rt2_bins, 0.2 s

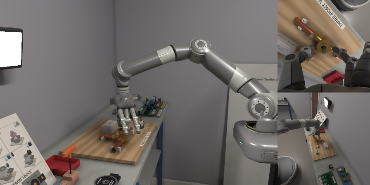R 702 -26 969, 0 0 -100, -55 84 0, 58, tips 0 -42 176, 30 124 157, 0 40 178, -30 125 157. Base. Camera 443 1036 1379, 16 -96 -21, -99 -16 -1

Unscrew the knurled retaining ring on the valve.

0 128 127 127 128 128 69 156 128 128 128 128 128 128 128 128 128 128 128 128 128 128 128
